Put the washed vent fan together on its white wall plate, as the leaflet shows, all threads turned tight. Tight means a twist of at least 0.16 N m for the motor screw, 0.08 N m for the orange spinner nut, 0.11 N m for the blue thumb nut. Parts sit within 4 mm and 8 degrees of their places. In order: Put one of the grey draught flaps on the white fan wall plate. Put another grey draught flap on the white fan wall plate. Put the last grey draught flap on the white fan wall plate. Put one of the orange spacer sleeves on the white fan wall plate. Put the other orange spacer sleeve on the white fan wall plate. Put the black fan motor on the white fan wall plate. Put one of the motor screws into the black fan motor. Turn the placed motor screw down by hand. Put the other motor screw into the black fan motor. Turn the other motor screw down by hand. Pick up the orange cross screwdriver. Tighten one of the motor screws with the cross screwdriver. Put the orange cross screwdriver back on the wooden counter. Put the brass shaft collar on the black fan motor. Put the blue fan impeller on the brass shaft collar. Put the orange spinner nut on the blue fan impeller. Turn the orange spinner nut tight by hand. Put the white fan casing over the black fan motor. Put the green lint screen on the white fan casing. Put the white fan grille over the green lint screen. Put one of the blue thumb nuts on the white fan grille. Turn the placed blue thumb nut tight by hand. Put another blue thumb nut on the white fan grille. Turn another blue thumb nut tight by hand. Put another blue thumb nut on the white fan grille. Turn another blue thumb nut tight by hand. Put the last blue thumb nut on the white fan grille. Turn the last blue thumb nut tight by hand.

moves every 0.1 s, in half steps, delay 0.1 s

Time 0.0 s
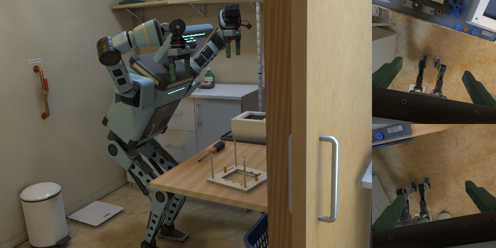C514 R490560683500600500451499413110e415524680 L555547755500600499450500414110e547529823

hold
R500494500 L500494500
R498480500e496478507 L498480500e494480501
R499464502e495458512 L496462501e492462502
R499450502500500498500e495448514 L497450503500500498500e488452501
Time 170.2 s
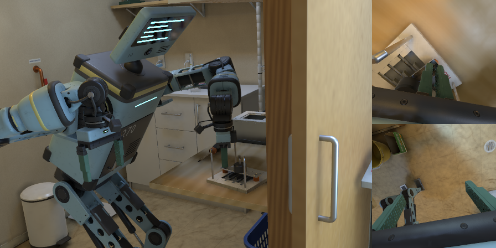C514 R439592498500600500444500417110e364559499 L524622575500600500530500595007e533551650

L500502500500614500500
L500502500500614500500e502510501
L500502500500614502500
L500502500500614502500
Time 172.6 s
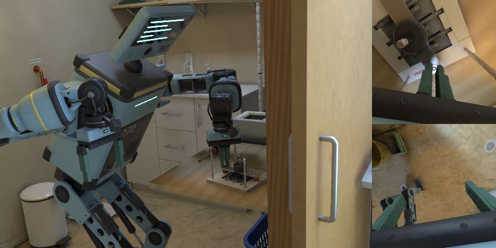C514 R439592498500600500444500417110e364558499 L524622575500600500400500491007e535562651

L500502500500500502507
hold
L500502500500498500500
L500502500500490500500
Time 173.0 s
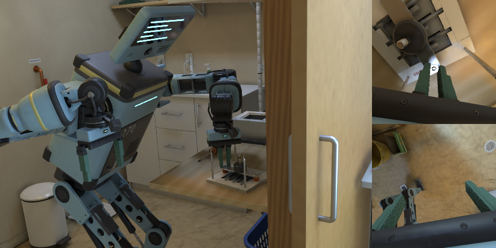C514 R439592498500600500444500417110e364558499 L524622575500600500400500492014e535562651

L500500500500452500500e500492500
L500498500500410498500
L500496500500390498500
L500496500500384500500
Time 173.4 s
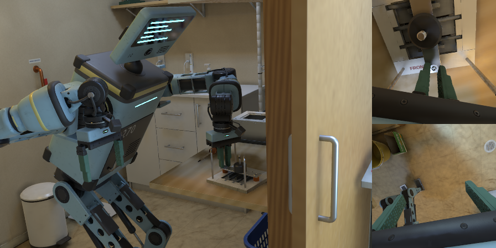C514 R439592498500600500444500417110e365559499 L524622575500600500414500450014e535561651

L500500500500386500500e498488500
L500500500500386500500
L500500498500384498500
L500502500500386500500
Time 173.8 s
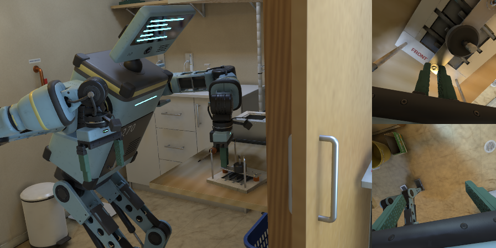C514 R439592498500600500444500417110e364558499 L524622575500600500480500402014e535559651

L500498500500386500500
L500500500500384500500
L500500500500386498500e498484500
L500500500500386498500
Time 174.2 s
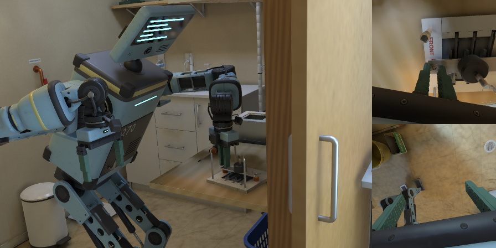C514 R439592498500600500444500417110e364558499 L524622575500600500568500427014e534557651

L500498500500386500500
L500502500500386500500
L500500500500386500500
L500500500500386500500e497484497
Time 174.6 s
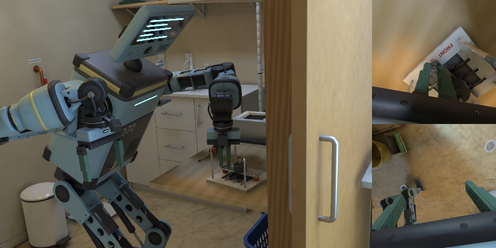C514 R439592498500600500444500417110e364558499 L524622575500600500600500492014e534556651

L500500500502384500500
L500500500501384498500
L500498500500386498500
L500498500500386498500
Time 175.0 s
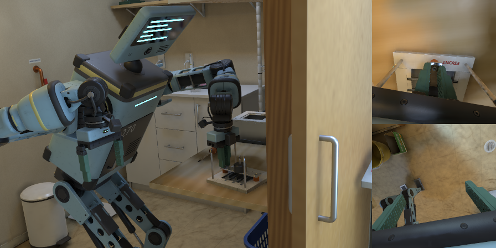C514 R439592498500600500444500417110e364558499 L524622575500600500564500577014e533552650

L500500500500386500500
L500500500500386500500e495484495
L502502500500386500500
L500502500500386500500
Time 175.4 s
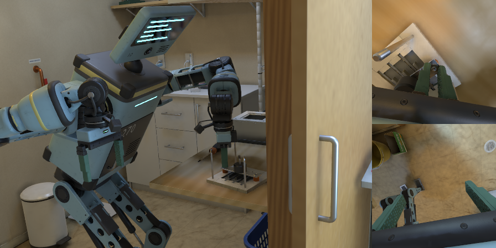C514 R439592498500600500444500417110e364558499 L524622575500600500485500599014e532549650

L500502500500386500500
L500502500502392500486
L500502500502432500500e492484494
hold
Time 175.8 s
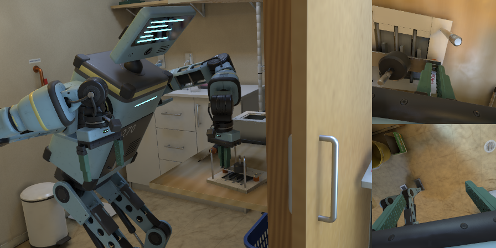C514 R439592498500600500444500417110e364558499 L524622575500600500426499568008e532547649

L500500500
L500500500500508500500
L500502500500546500500
L500502500498590500500
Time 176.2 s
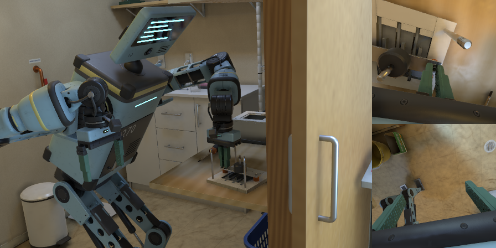C514 R439592498500600500444500417110e364559499 L524622575500600501433499574008e531546649

L500502500498610500500
L500502500500614500500
L500502500500616500500
L500502500500616502500
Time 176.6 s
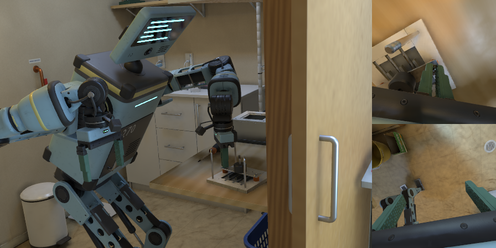C514 R439592498500600500444500417110e364559499 L524622575500600500498500600007e532549650

L500502500500616502500
L500502500500616500500e502510501
L500502500500616500500
L500502500500614502500
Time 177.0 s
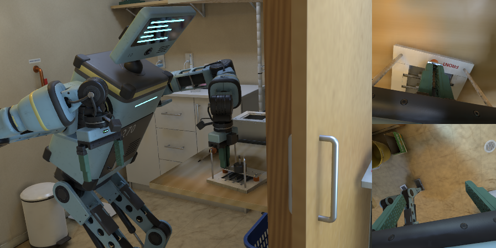C514 R439592498500600500444500417110e364559499 L524622575500600500574500567007e533553650

L500502500500614502500
L500502500500614502500
L500502500500614502500
L500502500499616502500e502508500
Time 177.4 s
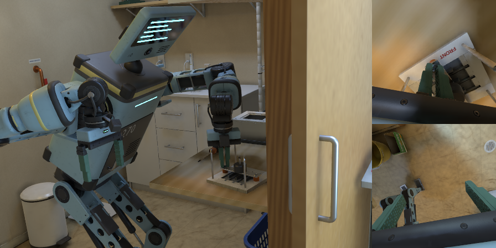C514 R439592498500600500444500417110e364559499 L524622575500600500598500479007e534556650

L500502500499614502500
L500502500500614500500
L500502500500614500500
L500502500500614502500
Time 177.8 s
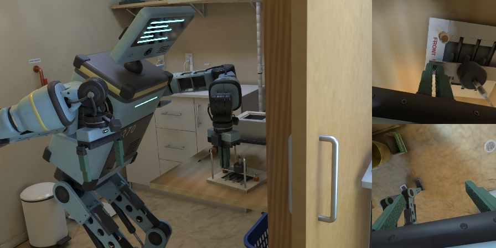C514 R439592498500600500444500417110e364559499 L524622575500600500558500418007e534557651

L500502500500614502500
L500502500500614500500e500502500
L500502500500616500500
L500502500500614502500
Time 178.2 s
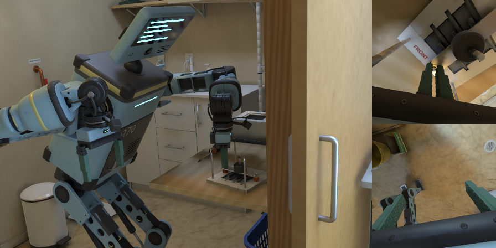C514 R439592498500600500444500417110e364559499 L524622575500600500478500403007e535559651

L500502500500614502500
L500502500500614502500
L500502500500616500500
L500502500500606500500
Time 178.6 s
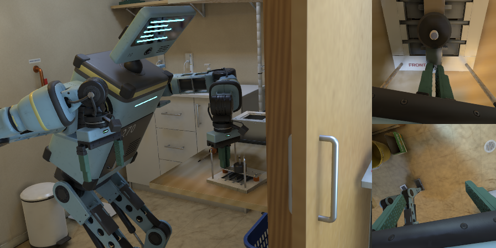C514 R439592498500600500444500417110e364558499 L524622575500600500407500462007e535561651

L500502500500568500500
hold
hold
hold
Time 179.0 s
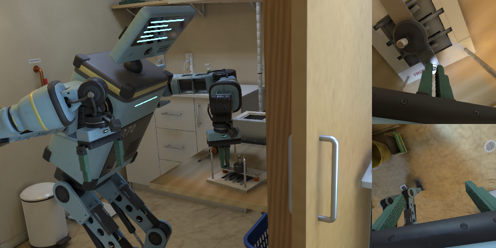C514 R439592498500600500444500417110e364558499 L524623575500600500400500491007e535562651

L500502500500500500510
L500502500500500500507
hold
hold
L498500499500474502500e499494496
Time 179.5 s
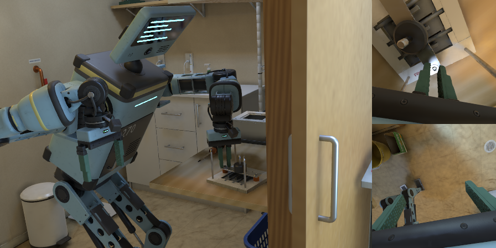C514 R439592498500600500444500417110e364558499 L524623575500600500400500492014e535562651

L498498499500428500500
L500496500500396500500
L500496500500388500500
L500500500500386500500
